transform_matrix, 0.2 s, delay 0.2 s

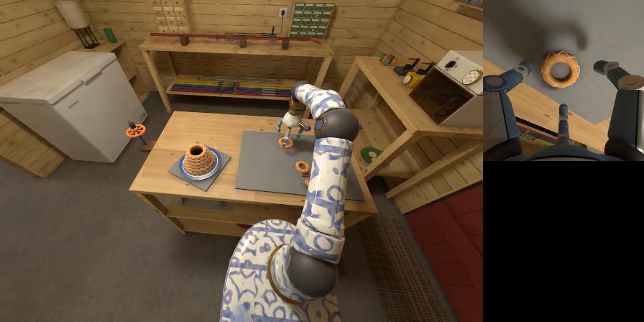R 653 -22 928, -1 0 -100, -20 98 1, 104, tips 0 -60 147, 52 29 146, -52 30 147. Base. Head 6 53. Camera 14 158 1528, 60 6 -80, 10 -100 0
matrix: -0.979 -0.205 -0.012 0.653 -0.205 0.979 0.003 -0.022 0.011 0.006 -1.000 0.928; gripper: 0.104; thumb: 0.000 -0.060 0.147; index: 0.052 0.029 0.146; middle: -0.052 0.030 0.147
base: 0.000 0.000 0.000
head: 0.098 0.921

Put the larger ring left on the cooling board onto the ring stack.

matrix: -0.979 -0.204 -0.006 0.656 -0.204 0.979 -0.001 -0.028 0.007 0.000 -1.000 0.920; gripper: 0.105; thumb: 0.000 -0.061 0.147; index: 0.052 0.030 0.146; middle: -0.052 0.029 0.147
head: 0.096 0.921
